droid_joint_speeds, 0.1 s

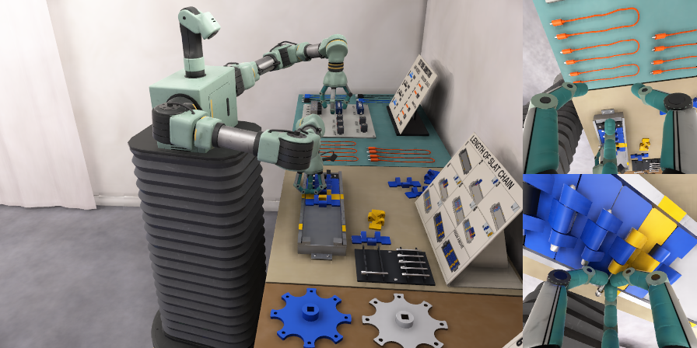R joints 84 5 -99 105 -129 99 -31, 387 59 40, 0 0 -100, 20 -98 0, 3, tips 0 -11 132, 7 5 133, -7 6 132. L joints 101 79 -85 109 -131 131 17, 389 458 214, -1 0 -100, 83 55 0, 71, tips 0 44 146, 38 -22 146, -37 -21 146. Torso joints 395. Base. Camera 698 -1261 807, -31 84 -45, 94 33 -4

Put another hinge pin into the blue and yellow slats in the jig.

[-0.01, 0.00, -0.01, 0.06, -0.03, 0.00, 0.06, 0.85, 0.000, -0.033, 0.005, 0.038, 0.021, 0.003, -0.038, 0.026, 0.003, 0.00, 0.00, 0.00, 0.00, 0.00, 0.00, 0.00, 0.50, 0.000, 0.000, 0.000, 0.000, 0.000, 0.000, 0.000, 0.000, 0.000, 0.000, 0.000, 0.000, 0.00]
